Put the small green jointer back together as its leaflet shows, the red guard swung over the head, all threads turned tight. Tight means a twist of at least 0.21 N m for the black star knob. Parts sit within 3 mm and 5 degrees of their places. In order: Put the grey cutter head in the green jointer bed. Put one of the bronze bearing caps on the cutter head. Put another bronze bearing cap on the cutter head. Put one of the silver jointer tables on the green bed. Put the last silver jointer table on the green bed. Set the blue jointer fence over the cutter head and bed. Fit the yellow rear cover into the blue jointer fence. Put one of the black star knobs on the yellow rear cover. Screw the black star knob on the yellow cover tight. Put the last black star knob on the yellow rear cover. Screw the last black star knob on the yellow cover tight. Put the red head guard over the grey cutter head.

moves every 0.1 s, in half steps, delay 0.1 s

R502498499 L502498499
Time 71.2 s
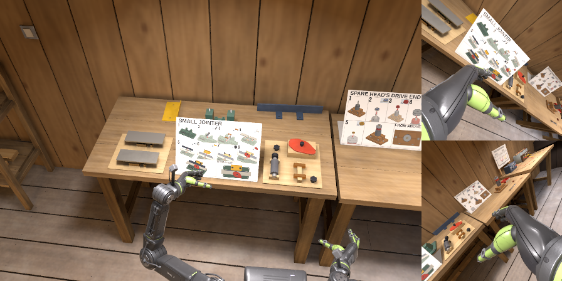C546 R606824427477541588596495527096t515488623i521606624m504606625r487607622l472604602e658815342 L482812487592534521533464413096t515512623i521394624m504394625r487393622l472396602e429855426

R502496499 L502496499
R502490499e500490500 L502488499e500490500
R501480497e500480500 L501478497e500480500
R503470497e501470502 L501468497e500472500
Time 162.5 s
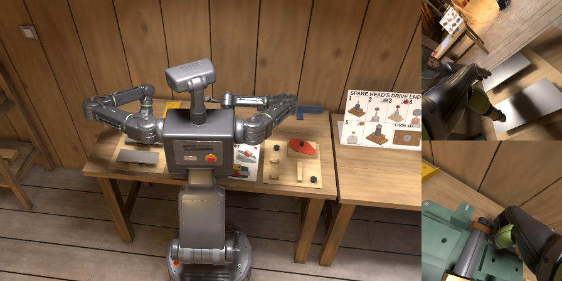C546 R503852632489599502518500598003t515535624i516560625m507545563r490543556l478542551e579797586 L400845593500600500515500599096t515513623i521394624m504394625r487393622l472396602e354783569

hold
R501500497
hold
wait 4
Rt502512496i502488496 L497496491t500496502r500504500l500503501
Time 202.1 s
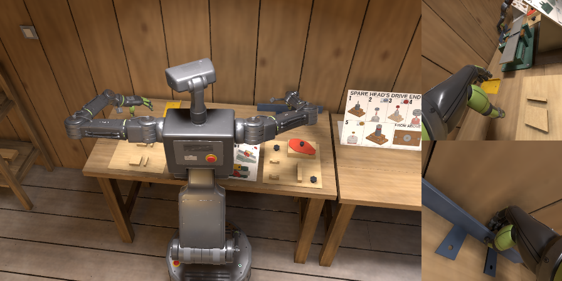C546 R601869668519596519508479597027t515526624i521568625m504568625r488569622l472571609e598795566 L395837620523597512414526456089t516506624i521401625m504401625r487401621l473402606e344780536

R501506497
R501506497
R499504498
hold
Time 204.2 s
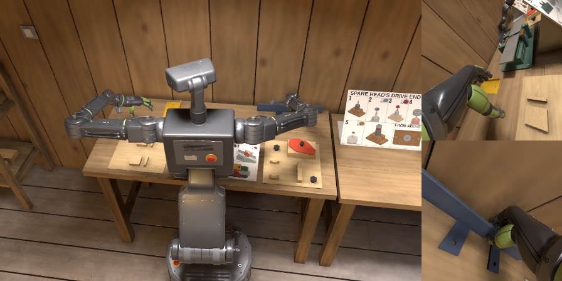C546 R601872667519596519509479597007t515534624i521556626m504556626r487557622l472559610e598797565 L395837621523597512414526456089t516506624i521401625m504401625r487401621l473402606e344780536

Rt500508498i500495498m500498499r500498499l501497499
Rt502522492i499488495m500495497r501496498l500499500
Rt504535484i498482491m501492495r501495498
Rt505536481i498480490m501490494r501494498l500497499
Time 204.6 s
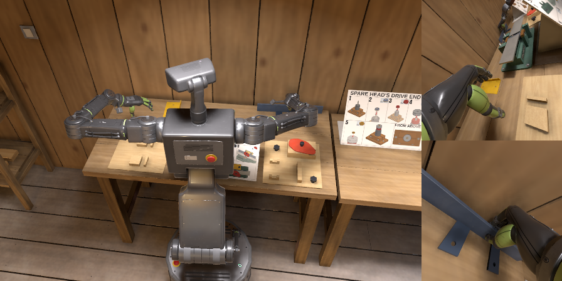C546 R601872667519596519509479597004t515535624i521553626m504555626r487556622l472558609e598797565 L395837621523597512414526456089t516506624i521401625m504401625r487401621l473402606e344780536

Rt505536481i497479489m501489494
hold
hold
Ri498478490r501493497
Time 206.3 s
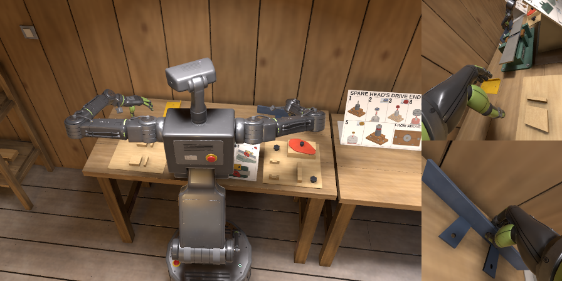C546 R600872654519596519509479597001t517538624i521555627m503554625r488553621l472556608e604795555 L395837621523597512414526456089t516506624i521401625m504401625r487401621l473402606e344780536

hold
Rt501518493i499486495m501494497r500498499
Rt501500500i501500500m500499500r501500500
Rt500498500i500502500m500502500r500502500l500502500
Rt500496500i500504500m500504500r500504500l500505500
R499496498t499490500i500511499m500512500r500510500l500507500
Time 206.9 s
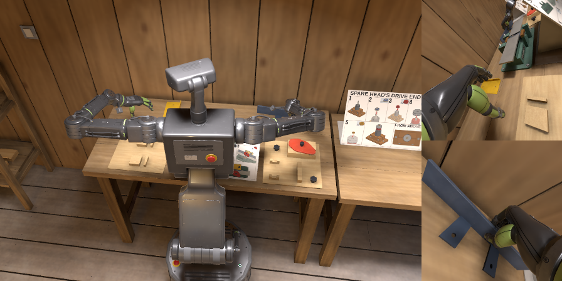C546 R600872654519596519509479597006t517536624i521558627m503556626r488555622l472556608e604795555 L395837620523597512414526456089t516506624i521401625m504401625r487401621l473402606e344780536

Rt499487500i499516499m500514499r500514500l500511501
Rt499492500i500510498m501510499r500510500l500510501
Ri500502499m501503500r500506500l500508500
hold
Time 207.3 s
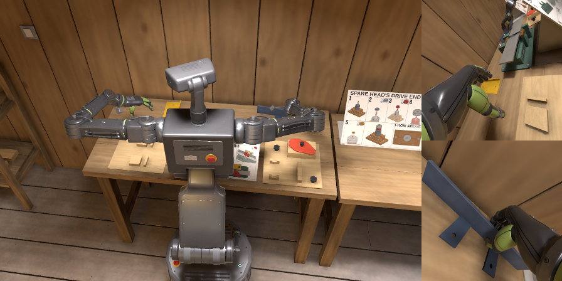C546 R600871654519596519509479597030t516525624i521571625m504569625r488568621l472568609e604795555 L395837620523597512414526456089t516506624i521401625m504401625r487401621l473402606e344780536

hold
hold
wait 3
R501484497
R501468497
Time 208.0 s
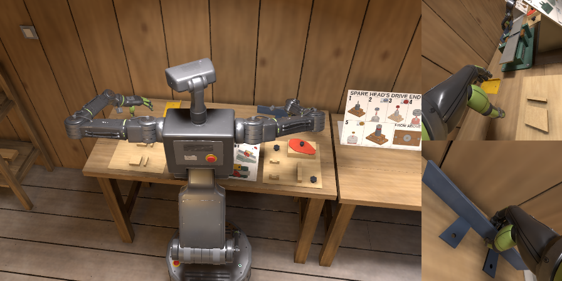C546 R600871654519596519509479597028t516525624i521569625m504568626r488569622l472571609e604795555 L395837620523597512414526456089t516506624i521401625m504401625r487401621l473402606e344780536

R499458498
R499458498498500501500
R502470499490500502500
R501482502484500502500
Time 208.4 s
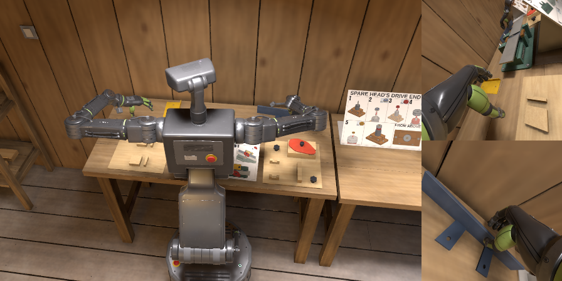C546 R600864654519596519509479597028t516525624i521569625m504568626r488569622l472571609e605791553 L395837620523597512414526456089t516506624i521401625m504401625r487401621l473402606e344780536

R499484504475500503500
R501484502469500503500
R499482503469498503500
R499484503471498502500
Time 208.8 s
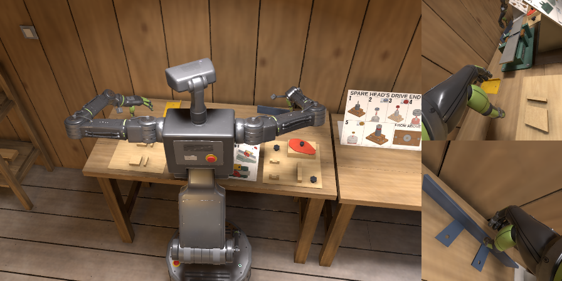C546 R600860654517599501510497599028t516525624i521569625m504568626r488569622l472571609e604788559 L395837621523597512414526456089t516506624i521401625m504401625r487401621l473402606e344780536

R498488501477500500500m500501500
R498490501485500499500
R499494498494500500500e493494515
R501498497498500501500e496492508
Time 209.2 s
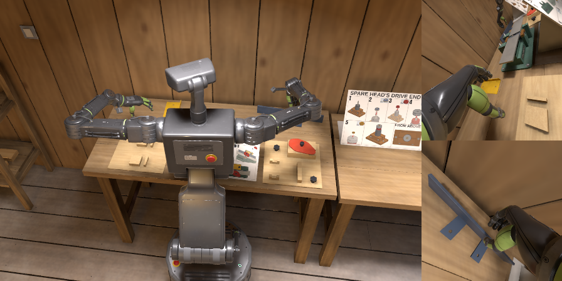C546 R600858654516597484509515598028t515525624i521569625m504569626r488569622l472571609e600786565 L395837621523597512414526456089t516506624i521401625m504401625r487401621l473402606e344780536

hold
hold
R499506498500504500500m500499500
R500514500500510500500
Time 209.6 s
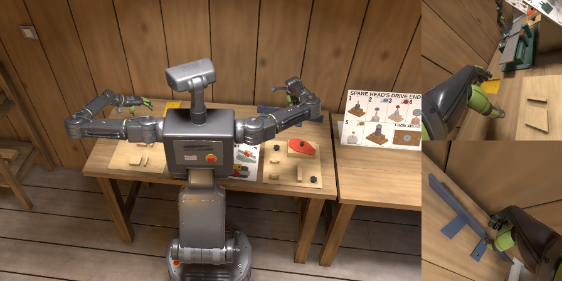C546 R600858654516597483509516598029t515525624i521569625m504569626r488569622l472571609e600785566 L395837620523597512414526456089t516506624i521401625m504401625r487401621l473402606e344780536

R500526500500518500500
R500534500502522499500
R500540500502518499500
R502542499500512500500
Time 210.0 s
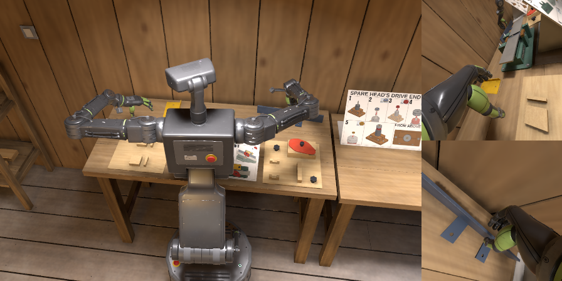C546 R600864655514597481521516597028t515525624i521569625m504568626r488569622l472571609e598787568 L395837621523597512414526456089t516506624i521401625m504401625r487401621l473402606e344780536

R500536500
R499528498
R501516497
hold
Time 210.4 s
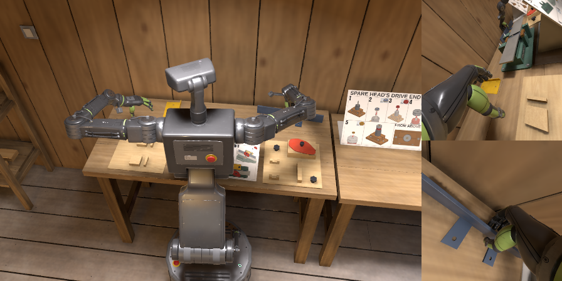C546 R600872655513597480526516595028t515525624i521569625m504568626r488569622l472571609e596791571 L395837621523597512414526456089t516506624i521401625m504401625r487401621l473402606e344780536

hold
hold
Rt500504500i500495500m500494500r500495500l500495500
hold
Rt499504500i500495500m500494500r500495500l500495500
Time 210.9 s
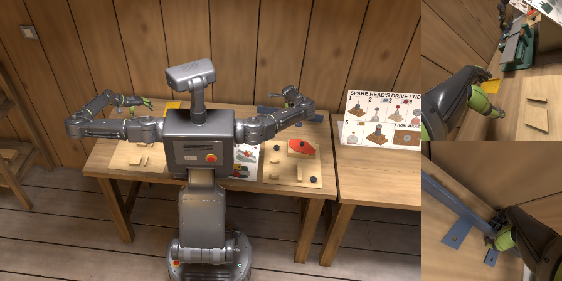C546 R600873655513597481526516595024t516527624i521566625m504565626r488567622l472569609e596792571 L395837620523597512414526456089t516506624i521401625m504401625r487401621l473402606e344780536

Rt499504500i500495500m500494499r500495500l500495500
Ri500495500m500494500r500495500
Rt500503500i500495500m500495500r500495500l500496500
Rt500504500i500495500m500495500r500495500l500496500
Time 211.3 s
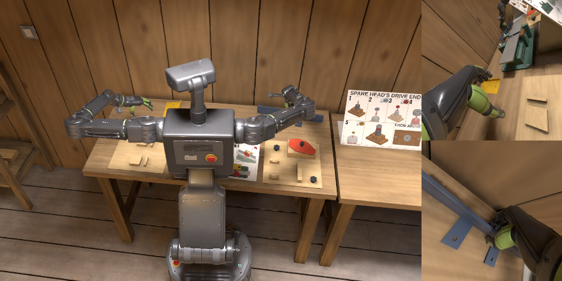C546 R600873655513597481526516595013t515531624i521560625m504558625r488561622l472563609e596792571 L395837620523597512414526456089t516506624i521401625m504401625r487401621l473402606e344780536

Rt500504500i500495500r500495500l500496500
Rt500504500i500495500m500500499r500495500l500496500
R499498496t500504500i500499499m500500499r500495500l500496500
Rt500501500i500498499m500498499r500494500l500494500
